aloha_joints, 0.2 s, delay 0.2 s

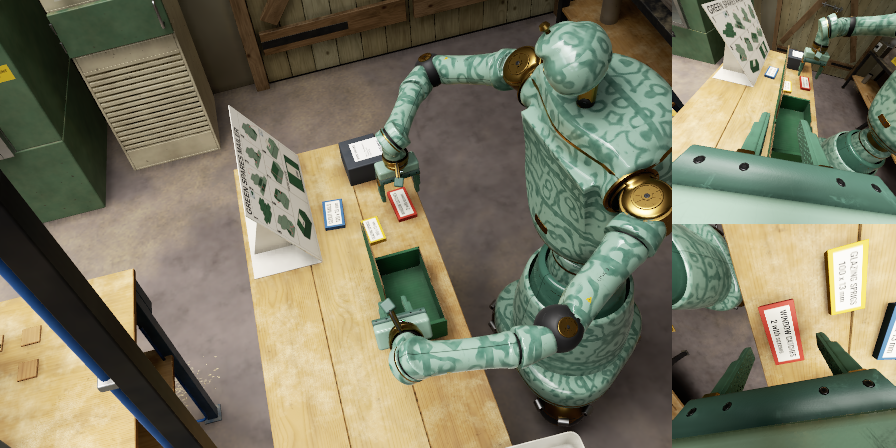R joints 60 57 -61 116 109 -116 4, 432 -275 863, -1 1 -100, 100 -5 -1, 86. L joints 84 31 -55 48 161 -113 -42, 614 172 1055, -12 -88 -46, -99 13 1, 39. Torso joints 290. Base. Camera 804 924 2316, -9 -62 -78, -94 32 -15
[1.469, 0.542, -0.955, 0.844, 2.816, -1.969, -0.731, 0.36, 1.055, 0.992, -1.060, 2.019, 1.905, -2.022, 0.076, 0.79, 0.290, 0.000, 0.000, 0.000]

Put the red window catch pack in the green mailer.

[1.467, 0.544, -0.954, 0.851, 2.809, -1.962, -0.735, 0.36, 1.011, 0.981, -1.058, 2.000, 1.844, -1.983, 0.041, 0.79, 0.290, 0.000, 0.000, 0.000]
